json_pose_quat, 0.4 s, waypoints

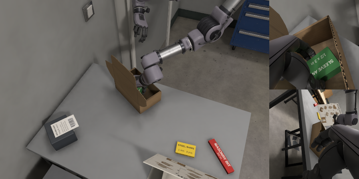R 481 -106 117, 44 23 -87, -18 97 17, 58, tips 15 11 124, 24 83 125, 5 83 125, -11 40 66, -27 38 60. L 591 212 35, 0 0 -100, -64 77 0, 50, tips 15 -13 124, 23 -79 125, 5 -78 125, -12 -43 56, -28 -40 51. Base. Camera 785 963 1012, -14 -61 -78, -96 29 -5
{"right": {"position": [0.481, -0.106, 0.117], "rotation": [0.233, -0.067, 0.965, 0.102], "gripper": 0.058, "thumb": [0.015, 0.011, 0.124], "index": [0.024, 0.083, 0.125], "middle": [0.005, 0.083, 0.125], "ring": [-0.011, 0.040, 0.066], "little": [-0.027, 0.038, 0.060]}, "left": {"position": [0.591, 0.212, 0.035], "rotation": [0.002, 0.342, -0.940, 0.002], "gripper": 0.050, "thumb": [0.015, -0.013, 0.124], "index": [0.023, -0.079, 0.125], "middle": [0.005, -0.078, 0.125], "ring": [-0.012, -0.043, 0.056], "little": [-0.028, -0.040, 0.051]}, "base": [0.000, 0.000, 0.000]}

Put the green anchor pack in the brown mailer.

{"right": {"rotation": [0.233, -0.067, 0.965, 0.103], "thumb": [0.015, 0.010, 0.124]}, "left": {"position": [0.590, 0.213, 0.025], "rotation": [0.000, 0.345, -0.939, 0.001], "gripper": 0.053, "thumb": [0.015, -0.012, 0.124], "index": [0.023, -0.080, 0.125], "middle": [0.005, -0.079, 0.125], "ring": [-0.012, -0.043, 0.055], "little": [-0.028, -0.041, 0.051]}}
